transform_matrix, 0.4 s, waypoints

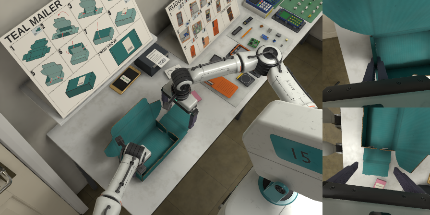R 497 -122 913, 0 0 -100, 100 -1 0, 128. L 479 153 837, 11 0 -99, 1 -100 1, 9. Base. Camera 134 371 2100, 32 -35 -88, -73 -68 0
right matrix: 0.013 1.000 0.001 0.497 1.000 -0.013 0.002 -0.122 0.002 0.001 -1.000 0.913; gripper: 0.128
left matrix: 0.994 0.013 0.106 0.479 0.013 -1.000 -0.004 0.153 0.105 0.005 -0.994 0.837; gripper: 0.009
base: 0.000 0.000 0.000

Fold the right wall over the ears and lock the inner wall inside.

right matrix: 0.690 0.722 0.057 0.491 0.722 -0.691 0.020 -0.175 0.053 0.027 -0.998 0.916; gripper: 0.065
left matrix: 0.994 0.013 0.104 0.478 0.014 -1.000 -0.006 0.153 0.104 0.007 -0.995 0.834; gripper: 0.000
